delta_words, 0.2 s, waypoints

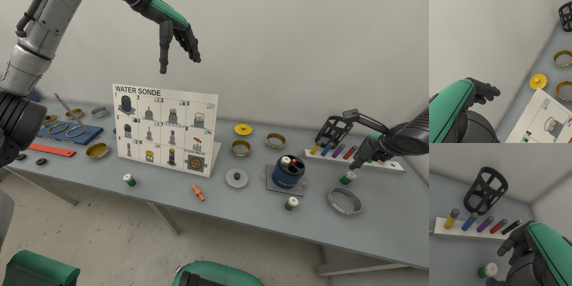R 422 369 275, 0 100 0, 70 1 71, 22, tips 15 21 124, 15 73 126, 7 44 74, -10 39 65, -22 39 59. L -95 127 439, 0 100 0, -68 0 -74, 96, tips 15 12 123, 21 -106 124, 4 -106 125, -13 -107 122, -28 -104 102. Base. Head 13 38. Camera 490, -2 71 70, 100 3 0

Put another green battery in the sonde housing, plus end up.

R right 35 down 24 near 2 cw 11 close 1t500500500i500500500m500500500r500501501l500500500 L right 0 B500500500
